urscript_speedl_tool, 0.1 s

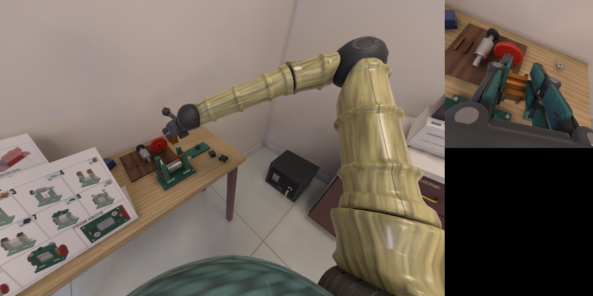R -239 391 572, -57 63 53, 68 0 73, 30. Camera 1360, 0 65 76, 100 0 0

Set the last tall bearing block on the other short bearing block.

speedl(in_tool([0.012, -0.208, -0.104, -0.19, 0.00, 0.15]), a=5)
rq_move(212)
